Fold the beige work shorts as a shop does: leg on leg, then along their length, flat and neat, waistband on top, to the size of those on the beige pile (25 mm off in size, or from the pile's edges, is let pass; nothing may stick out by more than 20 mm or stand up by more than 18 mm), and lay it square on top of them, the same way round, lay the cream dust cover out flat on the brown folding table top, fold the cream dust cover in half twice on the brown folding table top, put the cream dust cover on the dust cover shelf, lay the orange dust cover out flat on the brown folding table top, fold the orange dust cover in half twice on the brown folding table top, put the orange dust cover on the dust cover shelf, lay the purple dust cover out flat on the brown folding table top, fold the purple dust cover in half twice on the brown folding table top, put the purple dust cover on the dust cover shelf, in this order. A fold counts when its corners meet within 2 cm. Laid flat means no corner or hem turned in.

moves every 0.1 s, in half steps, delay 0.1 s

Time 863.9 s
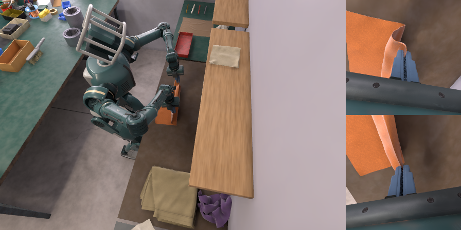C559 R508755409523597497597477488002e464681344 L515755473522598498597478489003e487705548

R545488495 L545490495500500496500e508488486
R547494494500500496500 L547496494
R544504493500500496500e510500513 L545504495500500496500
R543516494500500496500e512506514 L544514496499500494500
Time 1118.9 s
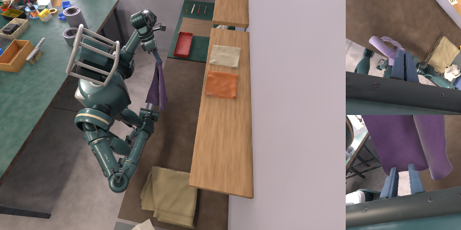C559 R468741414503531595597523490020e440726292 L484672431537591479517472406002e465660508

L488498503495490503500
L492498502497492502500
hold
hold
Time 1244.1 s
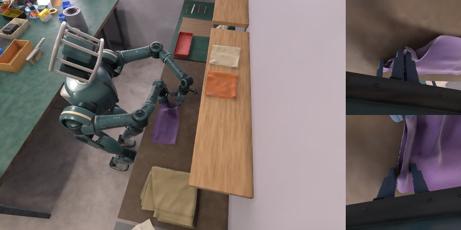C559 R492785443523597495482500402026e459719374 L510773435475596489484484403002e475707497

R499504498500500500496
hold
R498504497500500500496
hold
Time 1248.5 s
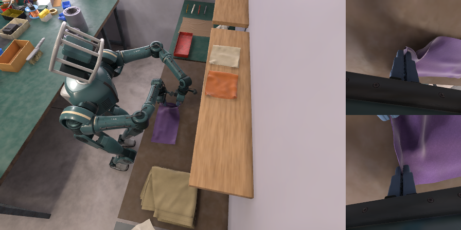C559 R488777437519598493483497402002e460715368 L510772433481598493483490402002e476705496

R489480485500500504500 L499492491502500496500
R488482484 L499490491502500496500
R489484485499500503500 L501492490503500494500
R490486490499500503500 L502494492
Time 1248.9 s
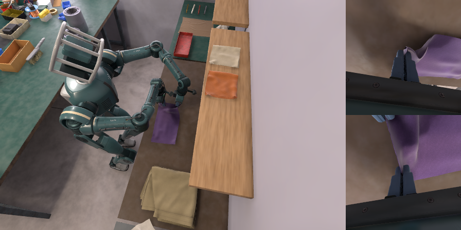C559 R487773433518598493483496402002e460713364 L509770431484599496482493402002e476703495

R492488493500500504500 L502496496
R493492495 L503496498501498497500
R494496497
hold
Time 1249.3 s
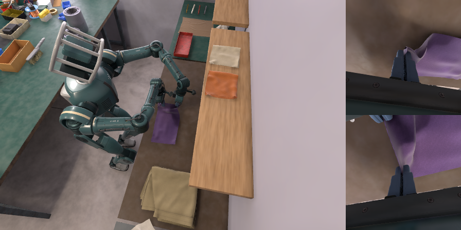C559 R486772432516598493483496402002e460712363 L509769431484599496483493402002e476703494

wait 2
R499496498 L505496497500500496500
R503490494 L505490493
R502482487 L503484485501498495500
R500476479502502499500 L501478478
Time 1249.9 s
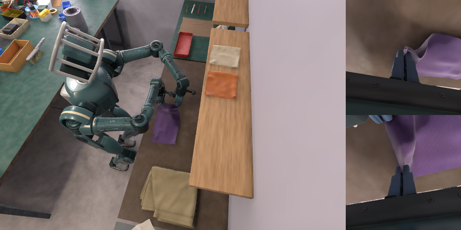C559 R487770431516598493483496402002e460711361 L509768430486599496483494402002e476702493

R497474474503502498500 L499476475504500495500
R497474471503500498500 L499476475505500497500
R498476473 L498476473505500497500
R498476473503500498500 L500474472505500497500
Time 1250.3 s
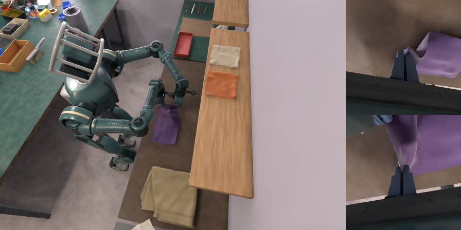C559 R487765426518598495483499402002e460709354 L509763424488599499483497401002e477699488

R497476474505500497500 L498476473507500496500
R497478474505500497500 L498478473507500496500
R496480477503500498500 L498480476507500496500
R496482481503500498500 L500484479505500497500
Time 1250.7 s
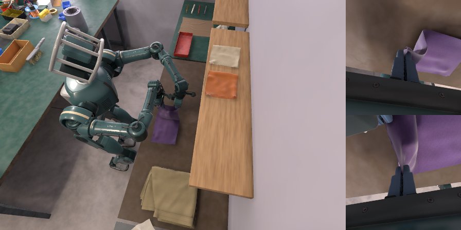C559 R486760420520598499483502402002e459707346 L508758418490599504483502401002e478696481

R497486488 L500488484505500497500
R498492492503500501500 L500492488
R497496495
R499500498
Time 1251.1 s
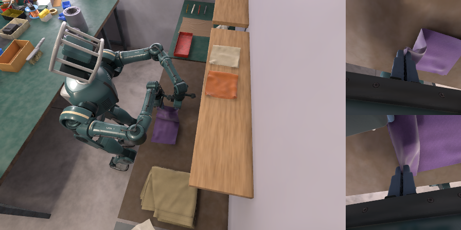C559 R486757417520598501483505402002e459707343 L508755415491599507483506402002e478695477

hold
hold
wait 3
B500496500
B500488500
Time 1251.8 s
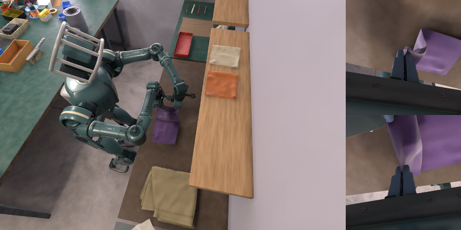C559 R486757417520598501483505402002e459707342 L508755415491599507483506402002e478695477

B500480500
B500474500
B500472500
B500473500
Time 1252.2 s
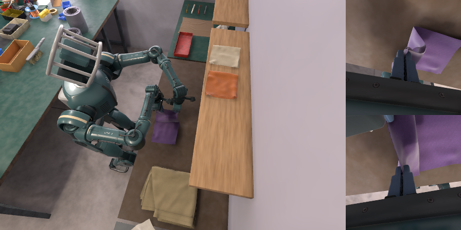C559 R484757408520598501483505402002e457707332 L506755406491599507483506402002e476695467

B500478500
B500485500
hold
hold
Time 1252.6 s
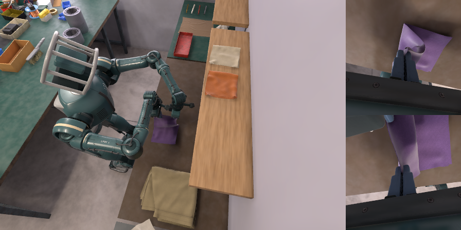C559 R483757399520598501483505402002e456707325 L505755397491599507483506402002e475695460

hold
R500500500 L500500500 B500499500
hold
hold
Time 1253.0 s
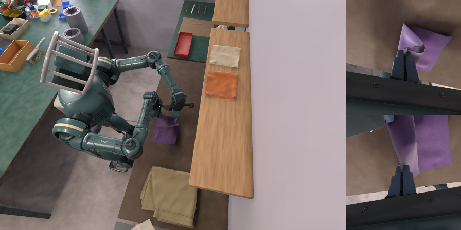C559 R483757400520598501483505402002e456707325 L505755397491599507483506402002e475695460

hold
hold
hold
hold
R499502494503500498500 L499502494503500501500
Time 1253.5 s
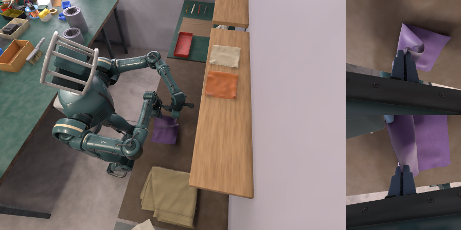C559 R483757399520598501483505402002e456707325 L505755397491599507483505402002e475695460

R497502488508500498500 L496502486506500499500
R497504479511500498500 L496506477511500498500
R497508474512500497500 L496508472514500496500
R497512471514500496500 L494512469515500498500
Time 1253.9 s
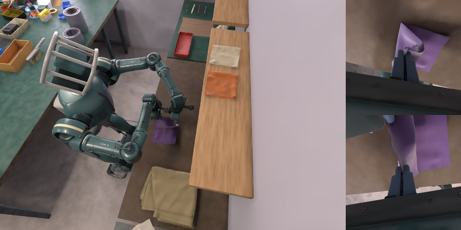C559 R483758396522597507483511402002e454709317 L504756394492599513483511402002e475695452

R497512471515500498500 L494512469515500498500
R498512473513500499500 L495514471512500497500
R497516474511500498500 L495514471510500497500
R498516476510500497500 L496518472510500497500
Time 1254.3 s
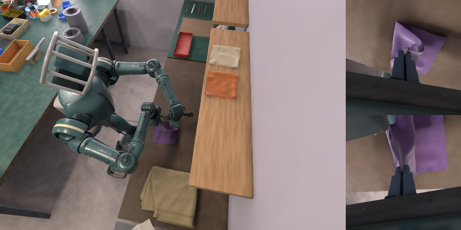C559 R482761390523596517483521404002e449714307 L503759387493597523484521404002e474697441

R496518477510500497500 L495520475511500498500
R498518480509500499500 L497518479509500499500
R497516483507500500500 L498516480508500498500
R497512488506500499500 L498512485
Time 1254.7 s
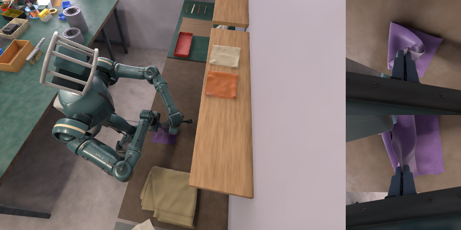C559 R482765385524594524483528405002e445718300 L503762382494595530484528405002e472700431

R498510492 L497508490503500498500
L500504496
hold
L500500500
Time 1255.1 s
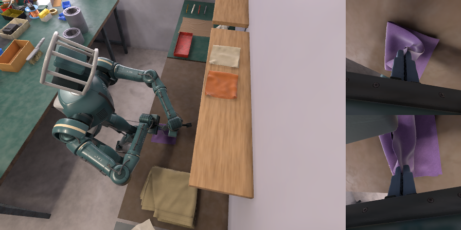C559 R481766384525593526483530406002e444719298 L502764380495595532484531406002e472701429

hold
L500500500
hold
L500500500501500502500
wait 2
